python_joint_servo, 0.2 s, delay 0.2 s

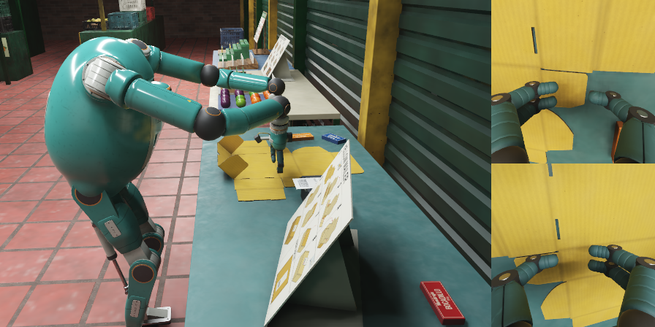R joints 73 37 -55 73 74 -82 -44, 562 -100 818, 2 19 -98, 0 98 19, 40, tips 0 -29 130, 12 29 131, -12 28 130. L joints 74 38 -53 59 74 -83 -59, 598 182 803, 0 -13 -99, 1 99 -13, 41, tips 0 29 129, 12 -28 131, -12 -30 130. Torso joints 463. Base. Camera 348 -1523 1410, 6 92 -37, 100 -7 -1
right.servo_j([1.282, 0.637, -0.956, 1.269, 1.296, -1.427, -0.771])
right.gripper.move(0.040)
right.move_thumb(0.000, -0.029, 0.130)
right.move_index(0.012, 0.029, 0.131)
right.move_middle(-0.012, 0.028, 0.130)
left.servo_j([1.293, 0.659, -0.933, 1.027, 1.300, -1.448, -1.035])
left.gripper.move(0.041)
left.move_thumb(0.000, 0.029, 0.129)
left.move_index(0.012, -0.028, 0.131)
left.move_middle(-0.012, -0.030, 0.130)
torso.move(0.463)
base.move(0.000, 0.000, 0.000)

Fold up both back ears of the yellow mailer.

right.servo_j([1.299, 0.649, -0.950, 1.012, 1.304, -1.411, -1.021])
right.move_thumb(0.000, -0.030, 0.130)
left.servo_j([1.281, 0.617, -0.940, 0.933, 1.282, -1.397, -1.092])
left.move_middle(-0.012, -0.029, 0.131)
